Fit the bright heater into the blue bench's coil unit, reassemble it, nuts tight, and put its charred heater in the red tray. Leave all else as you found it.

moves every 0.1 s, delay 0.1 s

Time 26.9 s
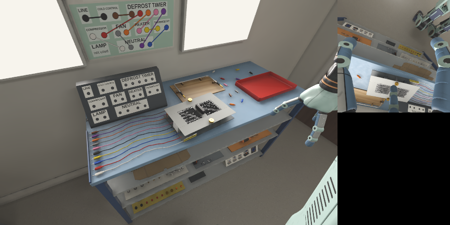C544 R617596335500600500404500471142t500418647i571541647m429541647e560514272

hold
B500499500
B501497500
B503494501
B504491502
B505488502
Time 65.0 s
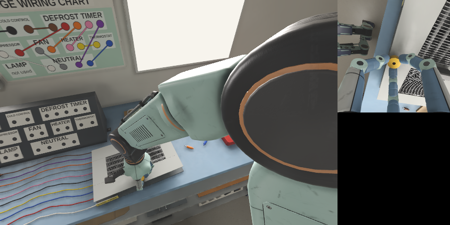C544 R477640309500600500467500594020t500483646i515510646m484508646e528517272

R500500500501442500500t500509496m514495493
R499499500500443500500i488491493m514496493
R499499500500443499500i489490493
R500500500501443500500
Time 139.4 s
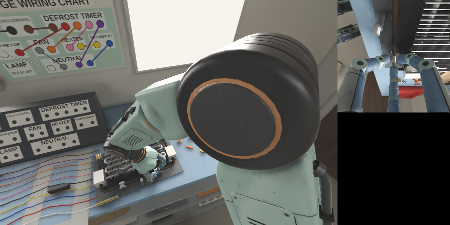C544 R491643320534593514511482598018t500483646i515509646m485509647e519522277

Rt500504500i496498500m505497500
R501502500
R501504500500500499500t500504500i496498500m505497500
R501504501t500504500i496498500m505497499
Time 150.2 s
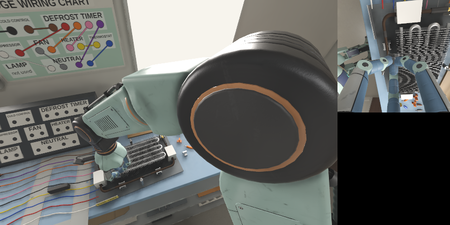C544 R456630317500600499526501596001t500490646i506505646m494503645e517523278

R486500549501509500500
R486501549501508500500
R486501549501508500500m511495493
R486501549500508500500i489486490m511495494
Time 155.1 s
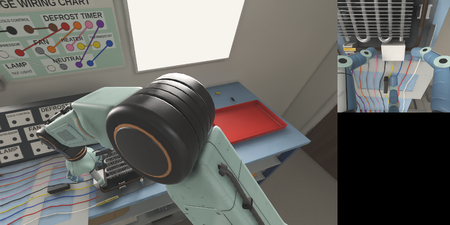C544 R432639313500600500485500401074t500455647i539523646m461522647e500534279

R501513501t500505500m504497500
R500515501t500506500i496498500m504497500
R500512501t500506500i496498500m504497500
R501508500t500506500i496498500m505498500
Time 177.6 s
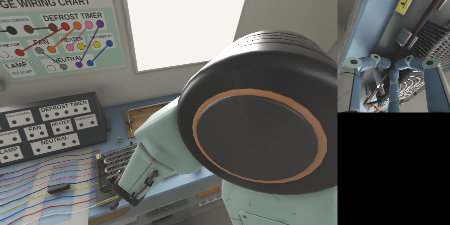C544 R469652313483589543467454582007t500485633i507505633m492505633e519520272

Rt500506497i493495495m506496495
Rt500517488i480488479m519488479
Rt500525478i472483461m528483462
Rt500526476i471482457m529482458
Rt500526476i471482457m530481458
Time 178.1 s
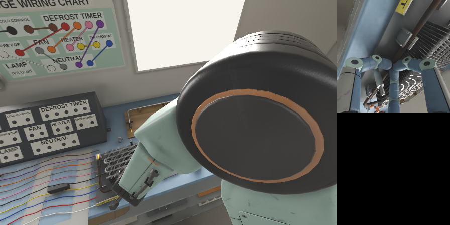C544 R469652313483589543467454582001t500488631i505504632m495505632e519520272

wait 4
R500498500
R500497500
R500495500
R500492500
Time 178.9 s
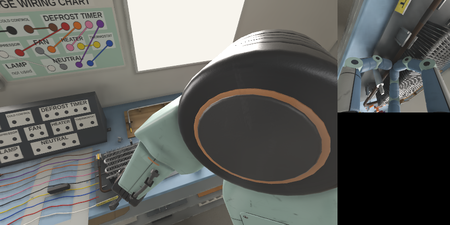C544 R469651313483589543467454582001t500488631i505504632m495505632e520519272

R500487500
R500483500
R500477500
R500473500
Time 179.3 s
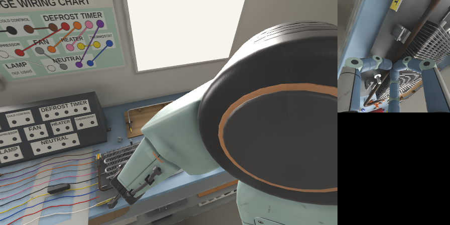C544 R469644313483589543467454583001t500488631i505504632m495505632e525516269

R500470500
R500469500
R500472500
R500478500
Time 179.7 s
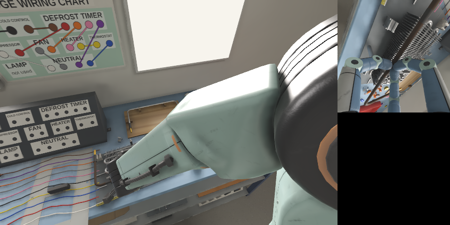C544 R469632313483589543467454583001t500488631i505504632m495505632e535512263

R500487500
R500495500
hold
hold
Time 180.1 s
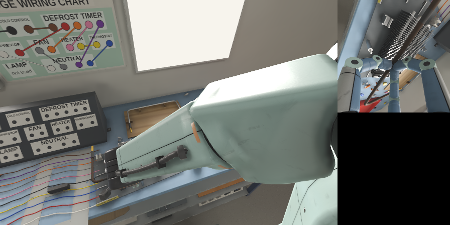C544 R469628313483589543467454583001t500488631i505504632m495505632e537511262

B500498500
B500493500
B500486500
B500479500
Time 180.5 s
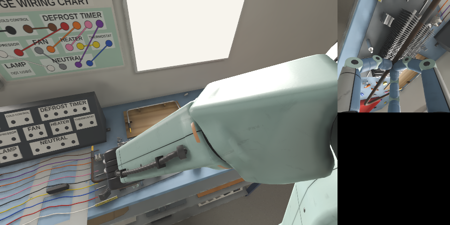C544 R469628313484589543467454583001t500488631i505504632m495505632e538511262

R502499501500500501500 B500473500
B500469500
B500467500
R500500500 B500467500
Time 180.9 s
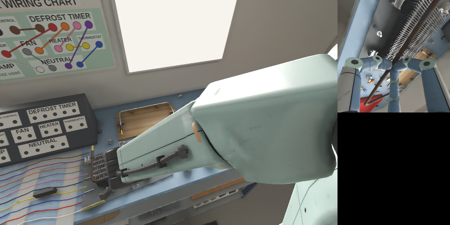C544 R469628313483589542467454583001t500488631i505504632m495505632e537511262

B499469500
B499473500
B500479500
B500485500
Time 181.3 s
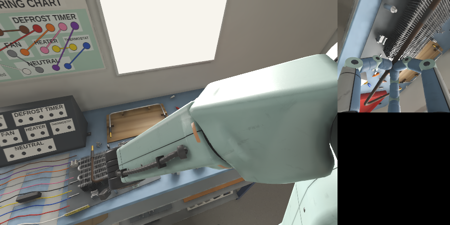C544 R469628313483589542467454583001t500488631i505504632m495505632e537512262

hold
hold
hold
hold
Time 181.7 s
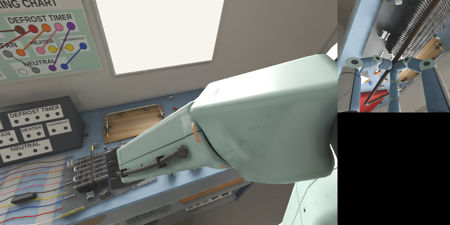C544 R469628313483589543467454583001t500488631i505504632m495505632e538511262

hold
hold
hold
R508500504
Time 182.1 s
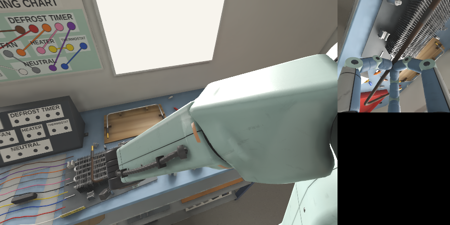C544 R469628313483589542467454583001t500488631i505504632m495505632e537511262

R517500508
R525500512
R530500515501501500500
R535500517
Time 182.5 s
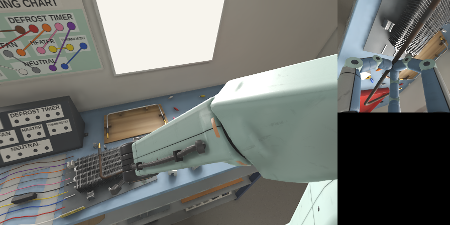C544 R479628318483589543468454583001t500488631i505504632m495505632e542510260

R539500519500501500500
R542501520
R543501521501502499500
R543500522501502499500
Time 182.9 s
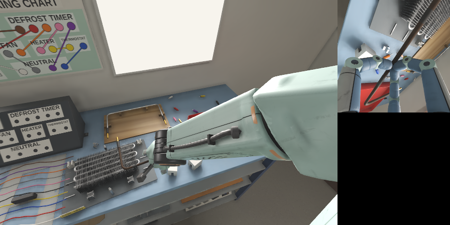C544 R499629327483589543469454583001t500488631i505504632m495505632e548509256

R542500521
R540500520
R538499520501501499500
R536499519
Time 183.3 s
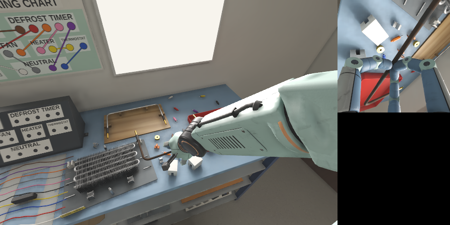C544 R514629334484589543470454584001t500488631i505504632m495505632e548509254

R536499518500501499500
R538500518
R541501519501501499500
R543502521
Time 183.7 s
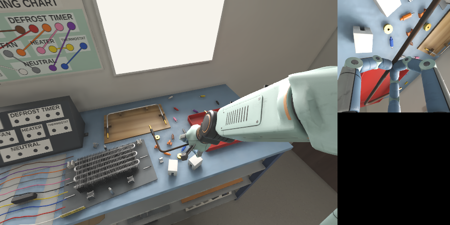C544 R530629342485589543471454584001t500488631i505504632m495505632e547509256

R544502521500501500500
R543502521500501500500
R543501521501501499500
R543501521
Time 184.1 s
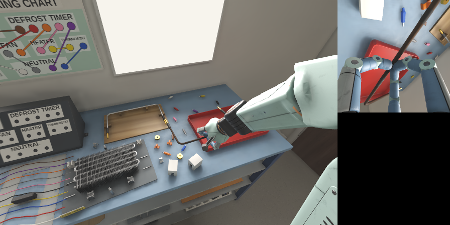C544 R549630351485589543473454584001t500488631i505504632m495505632e548511264

R542501521500501499500
R542501521
R542501521501502499500
R540501520
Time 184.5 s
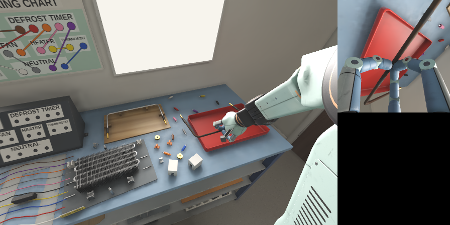C544 R568630359486589544474454585001t500488631i505504632m495505632e553514274

R535500517
R532500515500501500500
R526500513
R520501510
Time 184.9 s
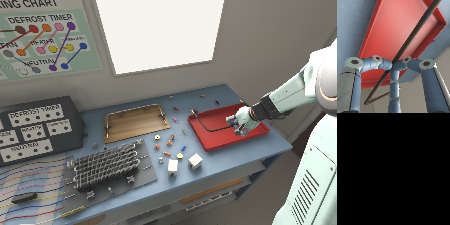C544 R582631366486589544475454585001t500488631i505504632m495505632e558517281

R510500505
hold
hold
hold
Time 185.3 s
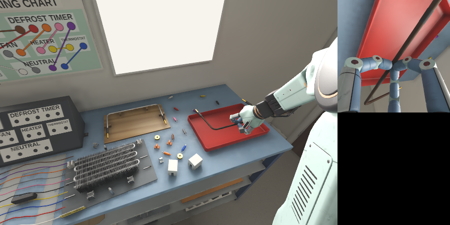C544 R584631367486589544475454585001t500488631i505504632m495505632e560518283

R499501500493500497500
R498503500486500495500
R498504501483500494500
R499504501483500494500
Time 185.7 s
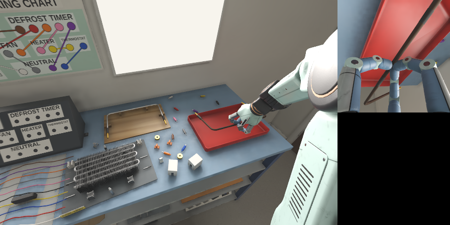C544 R584632366491596528472471592001t500488631i505504632m495505632e559520286

R499504501484500495500
R499505500484501495500
R499508500487501495500
R499512501490500496500
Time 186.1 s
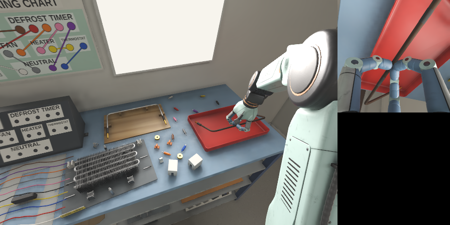C544 R584635366499600505472494596001t500488631i505504632m495505632e559525294

R500517501489500496500
R500522502486500496500
R499526503484500495500
R498527502483499495500
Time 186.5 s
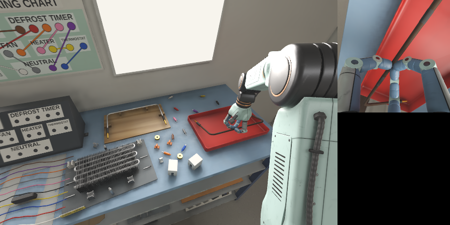C544 R584643366505599486472515595001t500488631i505504632m495505632e560534305

R499527502485499495500
R499525502488500496500m529481457
R499520501491500497500
R499515501494500498500
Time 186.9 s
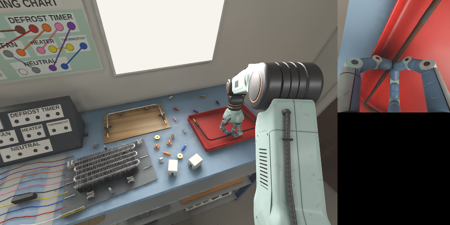C544 R584654366510594467473534590001t500488631i505504632m495505632e560547316

R500508500497500499500
R500503500
hold
hold
R500499500499500500500t500526477m529481458
